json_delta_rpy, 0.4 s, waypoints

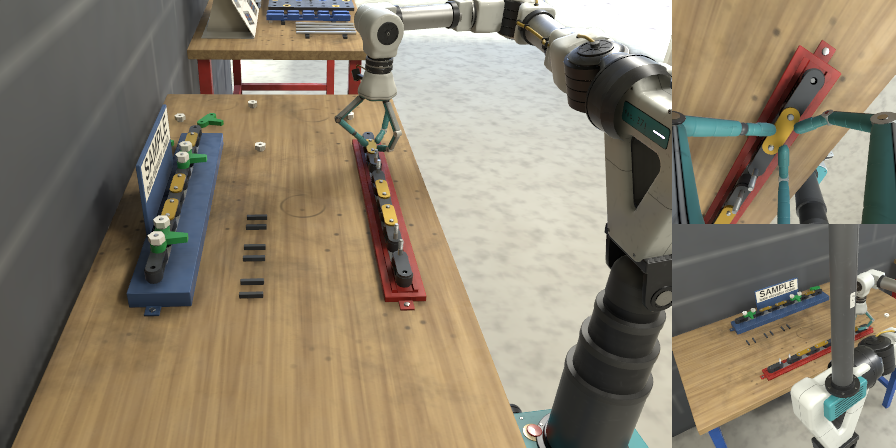R 381 -500 19, 0 1 -100, -99 10 0, 28, tips 0 -18 165, 19 10 166, -19 10 166. Base. Camera 713 795 666, -16 -83 -53, -98 17 3

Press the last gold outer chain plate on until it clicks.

{"arm": {"position": {"x": 0.1, "y": -0.3, "z": 3.5}, "rotation": {"roll": 0.0, "pitch": 0.2, "yaw": 0.1}, "grip": 0.07, "thumb": {"thumb_x": 0.0, "thumb_y": 7.5, "thumb_z": -2.5}, "index": {"index_x": -11.6, "index_y": -6.0, "index_z": -4.5}, "middle": {"middle_x": 12.0, "middle_y": -6.0, "middle_z": -5.5}}, "base": {"forward": 0.1, "left": 0.1, "turn_left": 0.0}}
